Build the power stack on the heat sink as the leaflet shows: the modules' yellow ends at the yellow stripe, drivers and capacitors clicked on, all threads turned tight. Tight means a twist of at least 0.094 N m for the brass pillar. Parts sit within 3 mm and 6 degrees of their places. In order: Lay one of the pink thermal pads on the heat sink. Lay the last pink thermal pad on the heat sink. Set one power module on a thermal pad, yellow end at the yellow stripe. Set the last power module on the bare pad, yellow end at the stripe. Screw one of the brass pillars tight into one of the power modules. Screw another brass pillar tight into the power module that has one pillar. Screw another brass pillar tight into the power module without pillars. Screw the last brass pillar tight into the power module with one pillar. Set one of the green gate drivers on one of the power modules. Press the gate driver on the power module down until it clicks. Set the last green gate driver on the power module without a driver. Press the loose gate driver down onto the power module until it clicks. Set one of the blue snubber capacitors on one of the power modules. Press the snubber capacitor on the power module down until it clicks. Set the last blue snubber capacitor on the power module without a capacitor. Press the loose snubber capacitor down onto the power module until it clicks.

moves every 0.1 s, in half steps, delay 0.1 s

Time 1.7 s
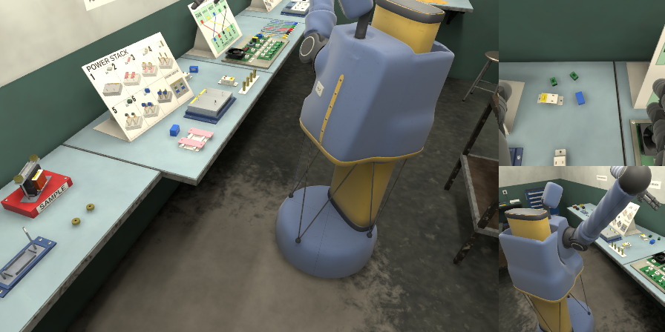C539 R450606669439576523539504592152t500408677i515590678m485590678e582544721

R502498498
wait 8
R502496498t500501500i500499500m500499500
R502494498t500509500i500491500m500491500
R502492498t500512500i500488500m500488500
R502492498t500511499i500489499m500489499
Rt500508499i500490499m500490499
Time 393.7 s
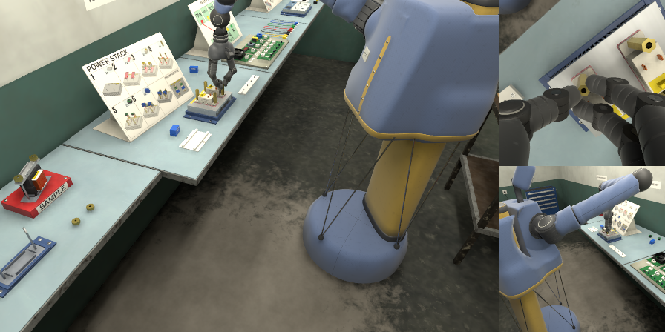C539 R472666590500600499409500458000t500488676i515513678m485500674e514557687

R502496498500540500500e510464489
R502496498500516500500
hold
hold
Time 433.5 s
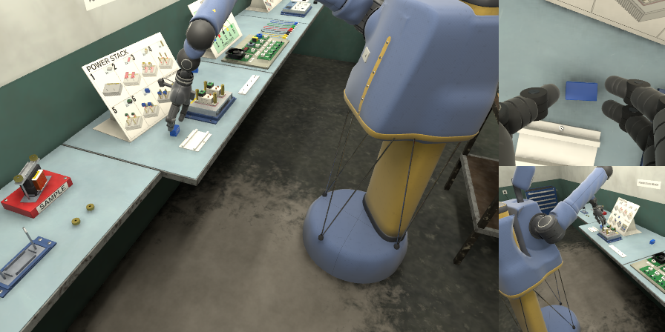C539 R430678531470595508520498598049t500463677i515535678m485535678e501546610

R502524498
R502522500
R502514500
hold
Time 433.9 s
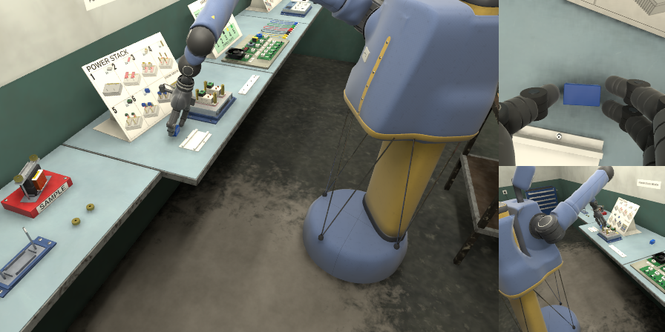C539 R429684531469595507519499598049t500463677i515535678m485535678e500550611

hold
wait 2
Rt500505500i500495500m500495500
hold
Rt500505500i500495500
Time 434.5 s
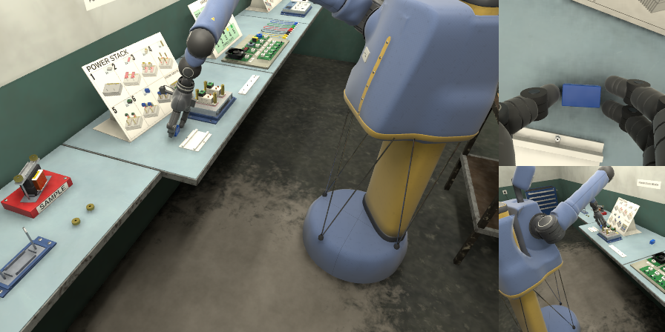C539 R429685532469595507519499598049t500463677i515535678m485535678e500550611

Rt500502500i500499500m500499500
Rt500509498i500494499m500494499
Rt500518494i500487496m500487496
R502492498t500524491i500481494m500482495
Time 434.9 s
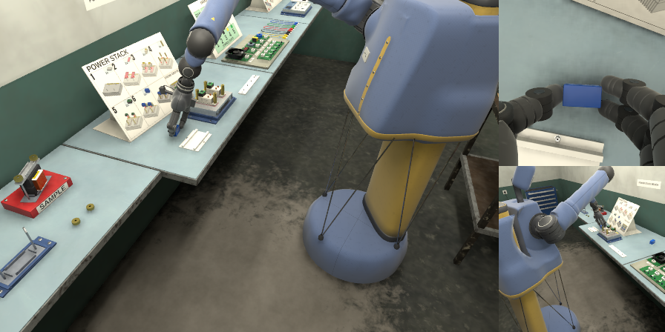C539 R429685532469595507519499598038t500470676i515530678m485530678e500550611

R504476499t500520493i500483495m500484496
R507456505500502500500
R520434525500504500500t500518494
R537422546500506500500t500517495i500485496m500486496
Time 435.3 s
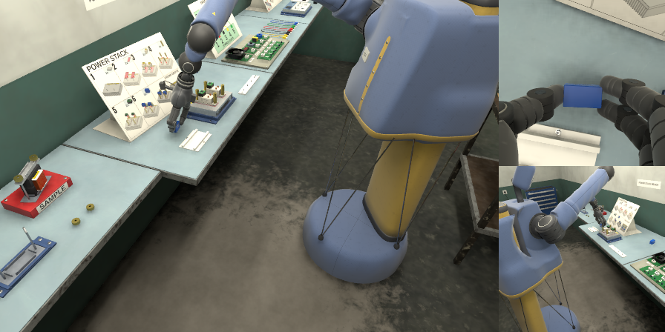C539 R430680533469595507520499598036t500471676i515529678m485529678e501548612

R551422563500506500500t500516495i500486496e528442567
R557428574500508498500m500487496e531444574
R562438581500510498500t500515496i500487497m500488497e532450580
R566448583500510498500e533458584
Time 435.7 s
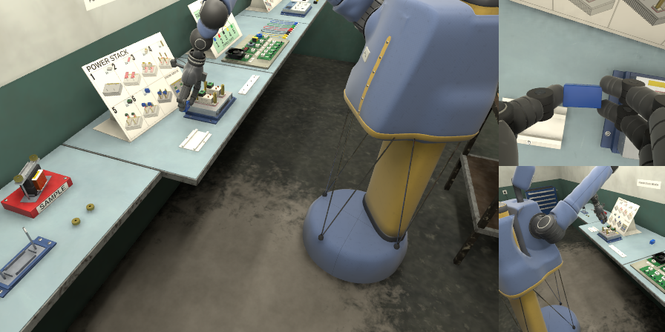C539 R440664546469595508524500597036t500471676i515529678m485529678e507535626

R567456588500510498500t500514496i500488497
R567466588502510498500m500489497
R563486579502510498500t500513496i500489497m500490497
R551506563500508498500t500512496i500490497
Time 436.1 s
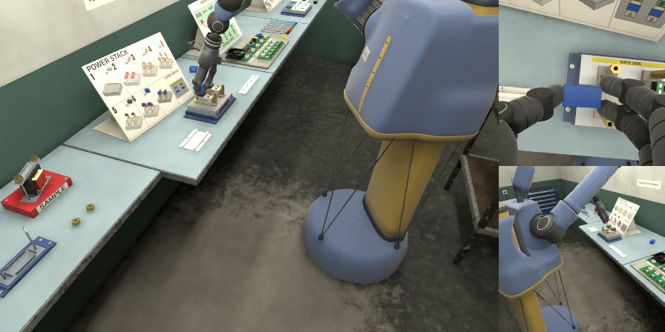C539 R454656565470595510531500595036t500470676i515529678m485529678e515527645

R532524539m500491498
R516530517t500511497
R506520503t500512497
R502506498
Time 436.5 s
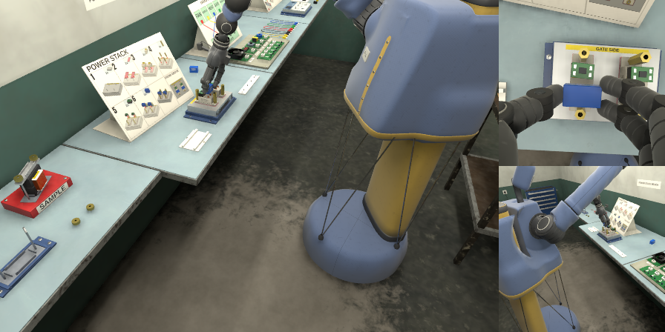C539 R459661572470595510533500594037t500470676i515529678m485529678e516528653

Re501498496
hold
hold
hold
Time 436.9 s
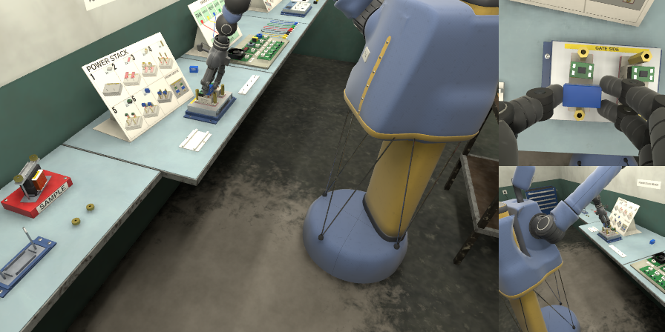C539 R459662572471595511534500594037t500470677i515529678m485529678e516528653

R503502496500502498500t500511497i500491498
R505506497498502498500
R505506497m500492498
R504506499
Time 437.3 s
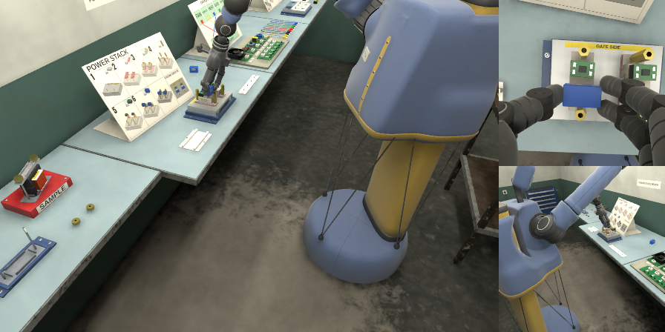C539 R460663572472595510534500594037t500470677i515529678m485529678e515528652

R502508498
R502508498
R502506498
R503506496
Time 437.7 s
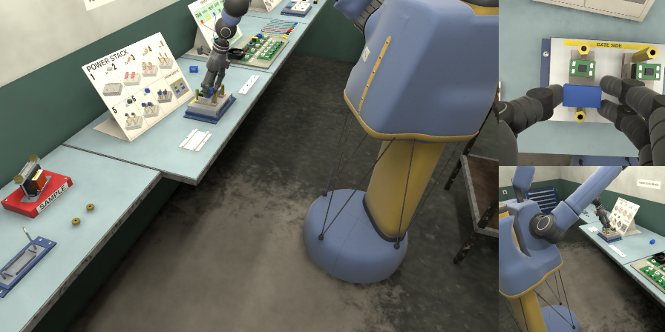C539 R460665572472595510534500594037t500470677i515529678m485529678e515530653

hold
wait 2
R502498498t500508498i500494499m500494499
Rt500502500i500498500m500498500
R502496498t500499500i500501500m500501500
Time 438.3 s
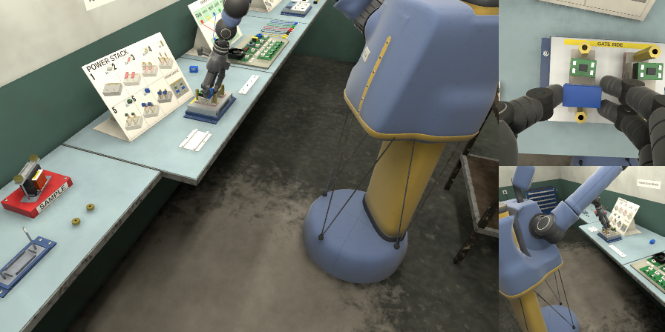C539 R460666572472595510534500594037t500470677i515529678m485529678e514530652

R502494498t500498500i500502500m500502500
R502492498t500497500i500503500m500504500
R502488498t500497500i500504500m500504500
R502478498498500498500t500497500m500502500
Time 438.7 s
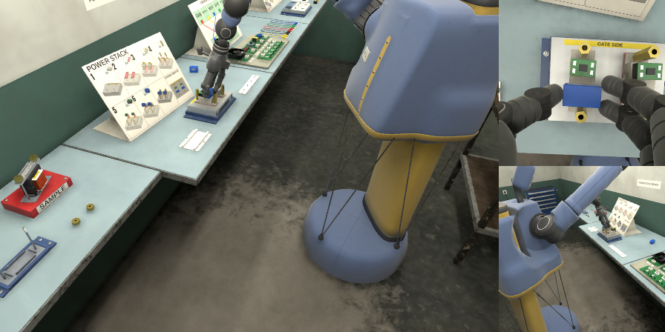C539 R460665572472595510534500594041t500467677i515531678m485531678e514530653

R502468500497500493500m500501500
R502466502498500489500
R503472507496500487500
R505484521496500487500m500501500
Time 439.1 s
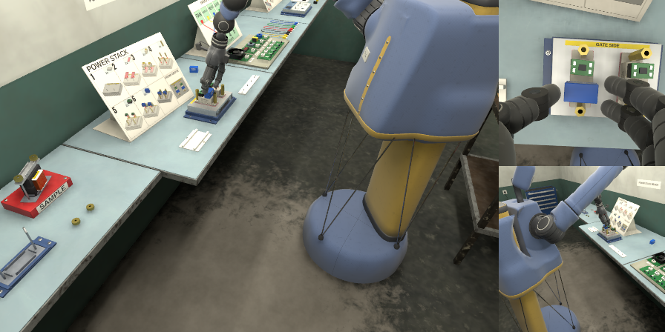C539 R460660572476597508534500594048t500464677i515534678m485534678e516528655

R511494536496500487500
R514500539498500489500
R513502530497500493500e507506532
R508502515e503504517
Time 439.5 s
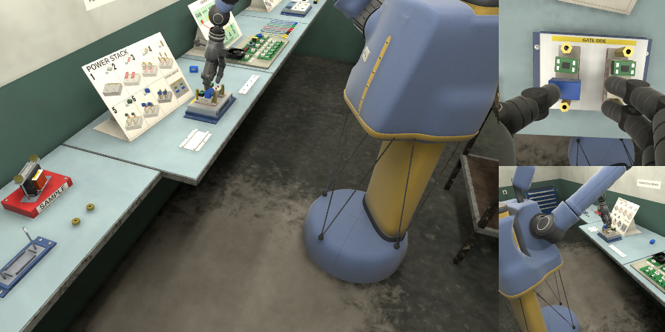C539 R462659578484599506534500594048t500464677i515534678m485534678e518530664

R503498505
hold
hold
hold
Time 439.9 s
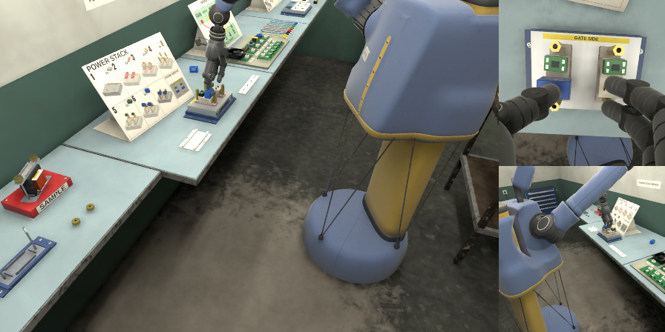C539 R462659580486599505534500594048t500464677i515534678m485535678e519530666

R502498498
R502502498
R502508498
R503512496
R503512496
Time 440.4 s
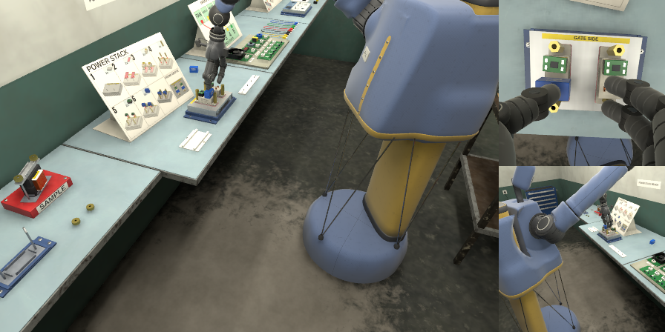C539 R462660581486599505534500594048t500464677i515534678m485535678e519530666

R504516499t500499500
R504522501502500498500
R502526500t500498501
R502528500
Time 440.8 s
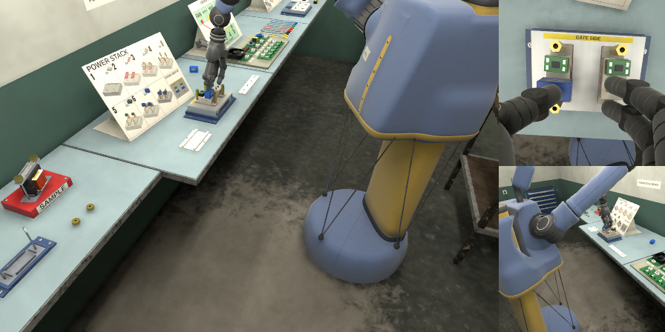C539 R462661580485599503534502594046t500466675i515534678m485535678e518531667

R504528503t500496502
Rt500495503
hold
Rt500494504
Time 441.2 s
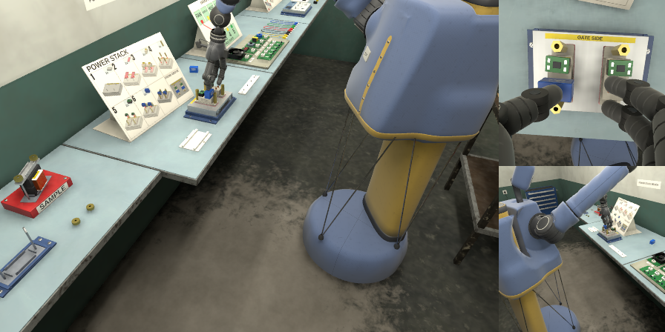C539 R462661580484599501534504594046t500467675i515534678m485535678e518532668

R504522503t500493504
R504506503
R503486505t500492503
R495466521508508499500
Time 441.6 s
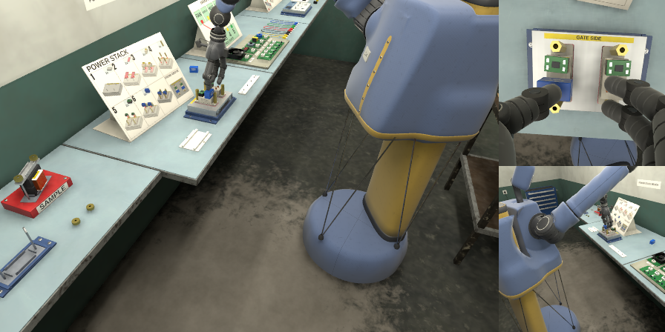C539 R462661580485599502534503594047t500465677i515534678m485535678e519532669

R487450545504518503500t500497501
R477458579501532506500t500503499e530490551
R469480606499542508500t500504498e530506569
R461498619497546508500e525522575
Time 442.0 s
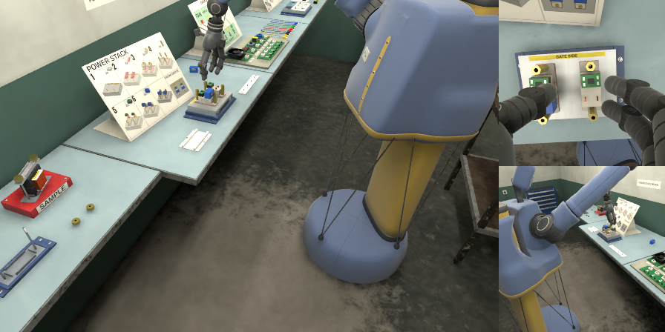C539 R458654593483598506549503587051t500461678i515534678m485535678e523529674

R458508623497548506500e521530572
R459512619499548504500e517532561
R459514617501548504500e512532553
R461518617502548502500e509532546
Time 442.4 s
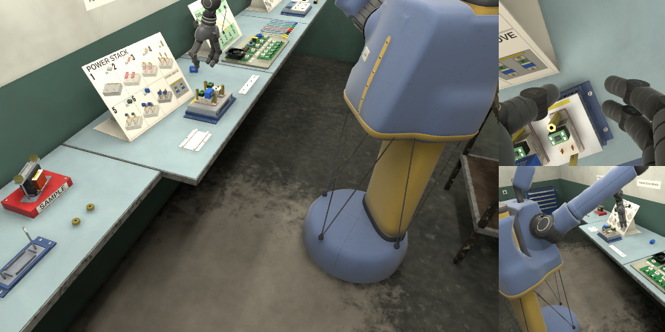C539 R449656618483598509575507565049t500463677i515534678m485535678e529534689

R461522619502548502500e506534539
R459524617504546503500e501536533
R457526617506546501500e493534521
R458532615509548497500e478532499
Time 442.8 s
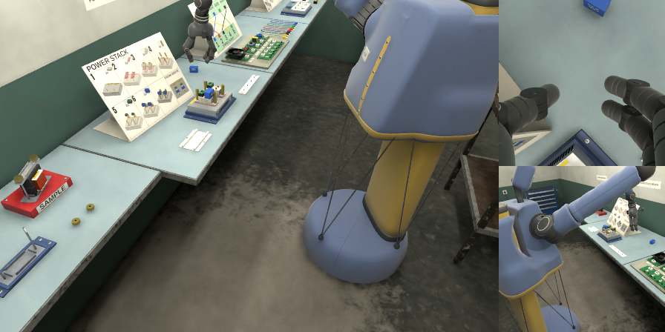C539 R441661644486598515593508536049t500463677i515534678m485535678e531540698

R460538613513548492500e461534476
R461544605518546489500e443538453
R463548591520540487500e434544441
R476550561516528490500e443544451
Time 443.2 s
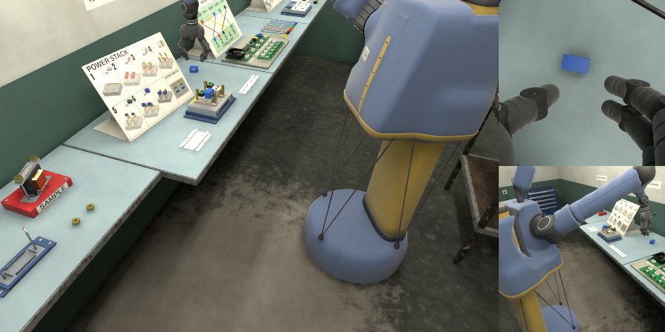C539 R433669668500597526600499503049t500463677i515534678m485535678e525547695

R489544531511514496500
R498524510
R502504500502500500500
hold
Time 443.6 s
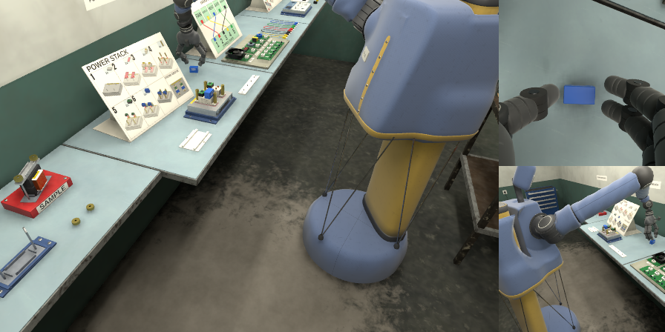C539 R430677675506595531600496493049t500463677i515534678m485535678e517553689

hold
hold
hold
R501510496502498502500
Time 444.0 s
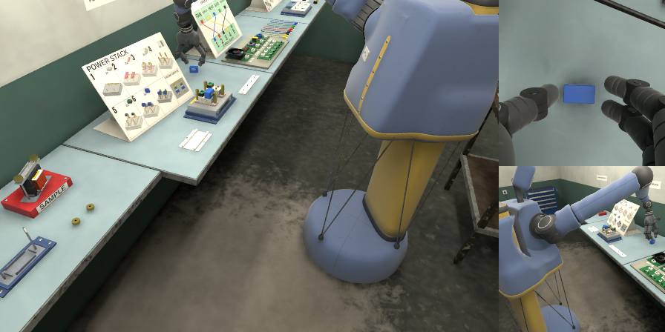C539 R430677675506595531600496494049t500463677i515534678m485535678e517553689

R501522496501498504500
R503526496501498504500
R502524498
R502520498500500502500
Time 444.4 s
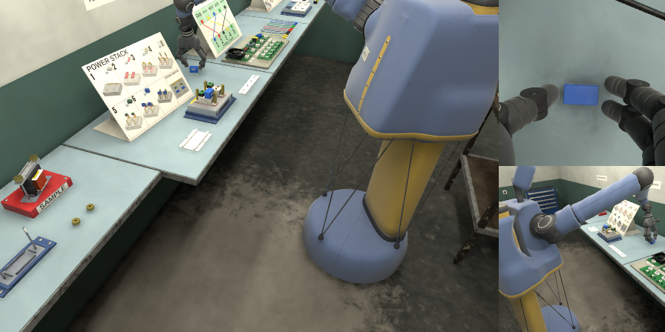C539 R430681674504595532600497495049t500463677i515534678m485535678e516555689

R502518498
R502510498
hold
hold
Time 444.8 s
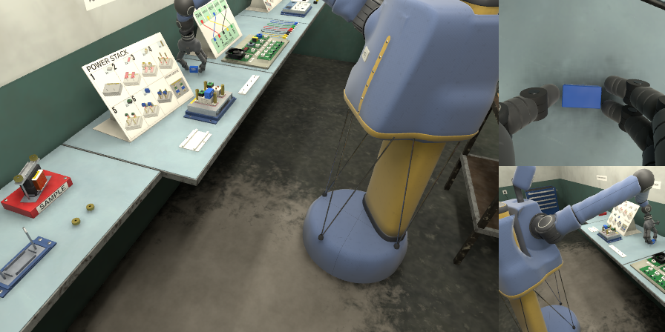C539 R430686674503595532600498495049t500463677i515534678m485535678e516557690

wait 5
Rt500505500i500494500m500495500
hold
Rt500505500m500495500
Ri500498499
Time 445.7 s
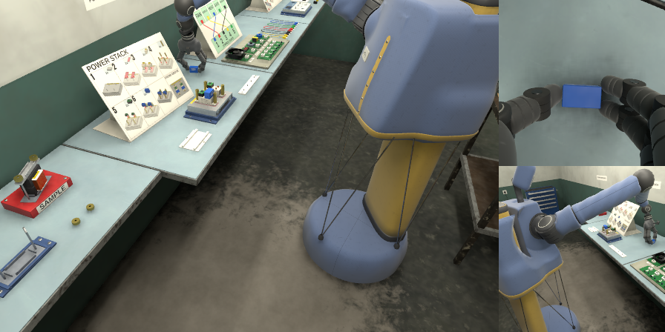C539 R430686674503595532600498495042t500467677i515531678m485531678e516557690

Rt500511497i500491498m500492498
Rt500519493i500485495m500486495
R505484497t500521492i500483495m500484495
R505462493500498500500t500520493
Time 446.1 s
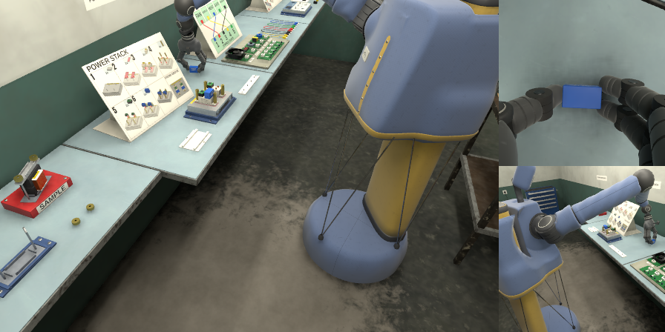C539 R430686674503595532600498495036t500470676i515528678m485529677e516557690

R512440474498488500500t500519494e514468498
R527426444496476499500e524452500
R540424415494464499500t500518494i500485496e528450502
R548432398494456497500e526454502
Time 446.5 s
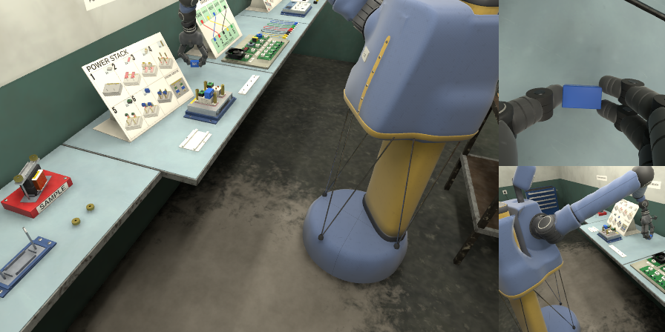C539 R432676669501595530600498503036t500470676i515528678m485529677e520550691

R552444391494452497500e521460497
R550454386494450499500e519464493
R553462385494450499500t500517495m500486496e516468490
R555464383496448499500e510470485
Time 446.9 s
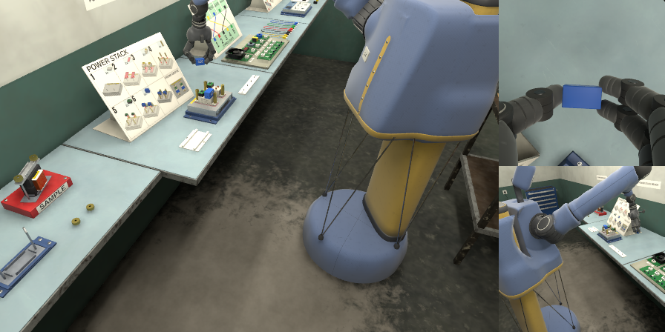C539 R442664647492596526593498536036t500470676i515528678m485528677e525540690

R555468381496448499500e507472483
R555474379498448502500i500486496e502474476
R555478379500448502500m500487497e499476469
R557482379501448504500t500517495e495478465
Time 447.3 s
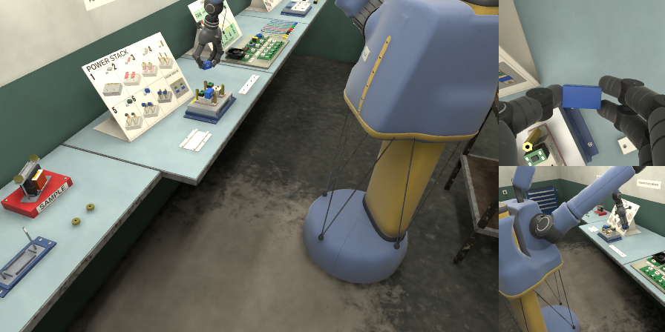C539 R454657619481596519570500571036t500470676i515528678m485528677e528532686

R555494383501448504500e490482458
R552504391503452505500e483488455
R540518411502462502500t500515496i500488497m500488497e478500460
R525530445500476502500
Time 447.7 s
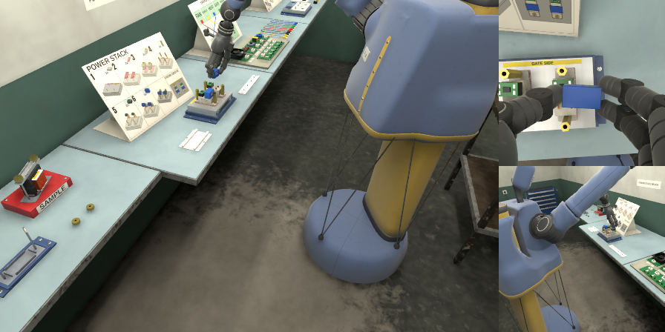C539 R464657596472595513541499591036t500470676i515528678m485528678e526527675

R512528476m500489497
R505514495500496500500t500514496i500489497
Rt500513496m500490497
R503496496500500500500i500490497
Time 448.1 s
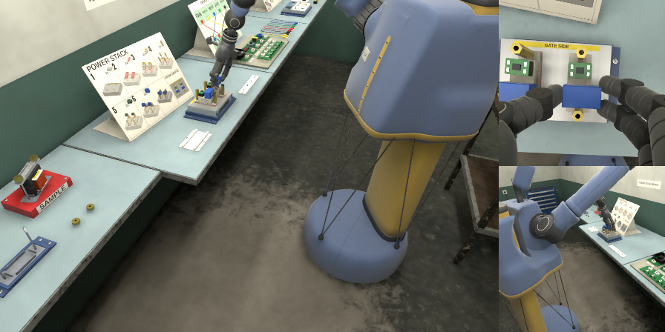C539 R466662592471595511534499594036t500470676i515528678m485528678e522528671

Rt500512496
R502498498m500491497
hold
Rt500514496i500489497m500490497
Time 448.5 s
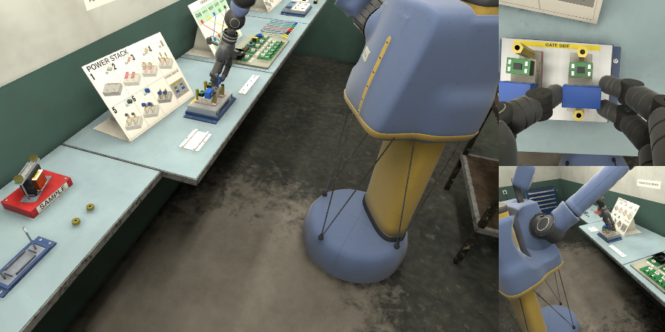C539 R466662591471595511534499594037t500469676i515528678m485528678e522528671

R502498500t500516495i500488497m500488497
Ri500487497
hold
hold
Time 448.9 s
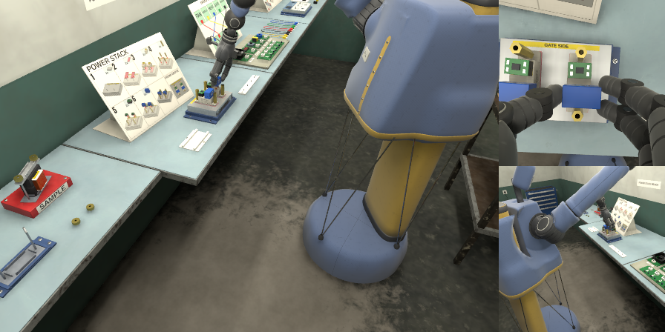C539 R466662592471595511534499594036t500470676i515528678m485528678e522529672

R503500496i500488497
R503504494498500500500t500515496i500489497m500489497
R503506494t500514496
R503506496m500490497e488524510
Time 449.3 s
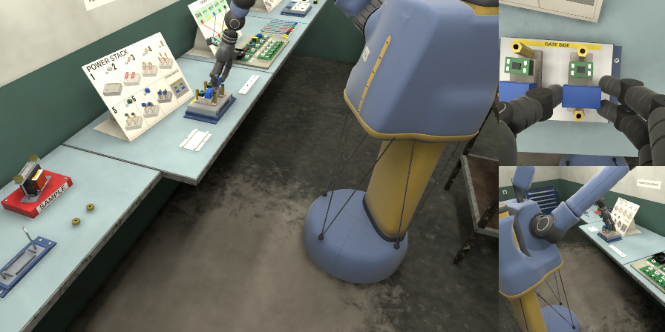C539 R466663591471595510534500594036t500470676i515528678m485528678e522529672

R502508498t500513496e486532514
R502508500i500490497e485534516
R502506500500502500500e488528514
R502506498
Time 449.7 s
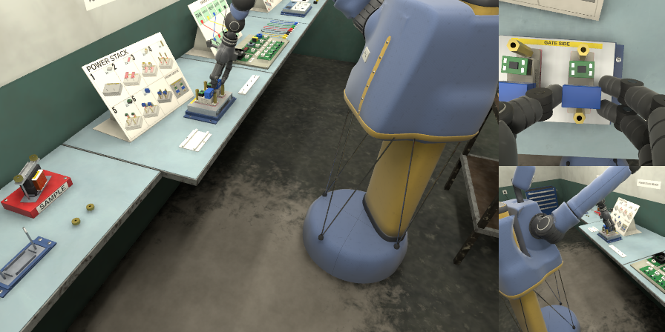C539 R466665591471595510534500594036t500469676i515528678m485528678e520534674

R502506498
hold
Rt500515495i500489497m500489497
hold
hold
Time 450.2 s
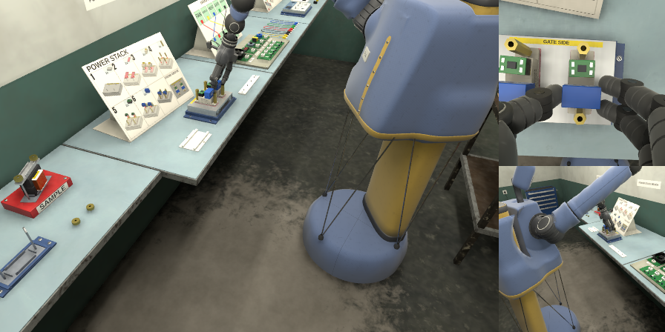C539 R466666591471595510535500594036t500469676i515528678m485528677e519536674

Rt500509498i500494499m500494499
Rt500501500i500499500m500499500
R502496498t500499500i500501500m500501500
R502494498t500498500i500503500m500503500
R502492498t500497500i500504500m500504500
